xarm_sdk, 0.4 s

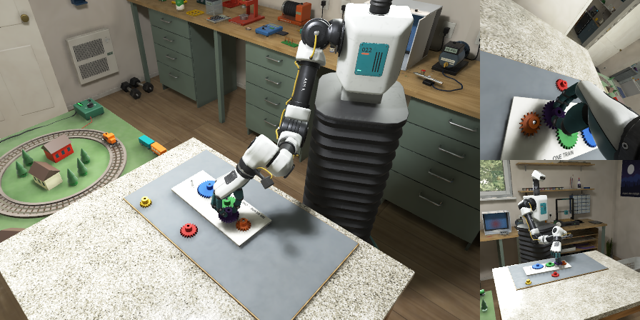R 520 -362 72, -1 -2 -100, 51 -86 1, 15, tips 15 30 124, 23 59 125, 6 60 125, -10 43 56, -22 42 51. Base. Camera 1241 -131 869, -76 -20 -62, -25 97 -2
arm.set_servo_cartesian([519.7, -362.4, 72.3, 179.5, 1.0, 30.6])
arm.set_gripper_position(129)
arm.move_thumb(15.0, 29.9, 124.2)
arm.move_index(23.4, 59.0, 125.2)
arm.move_middle(5.8, 60.0, 124.8)
arm.move_ring(-9.9, 43.4, 55.6)
arm.move_little(-21.8, 42.0, 50.6)
base.move(0.0, 0.0, 0.0)

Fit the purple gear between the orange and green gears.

arm.set_servo_cartesian([519.7, -362.9, 52.0, 179.5, 0.9, 30.6])
arm.set_gripper_position(0)
arm.move_thumb(15.9, 40.0, 121.5)
arm.move_index(22.4, 53.5, 123.3)
arm.move_middle(5.7, 55.9, 123.0)
arm.move_ring(-10.1, 43.7, 55.4)
arm.move_little(-21.1, 41.2, 51.2)
base.move(-0.2, 0.0, 0.0)
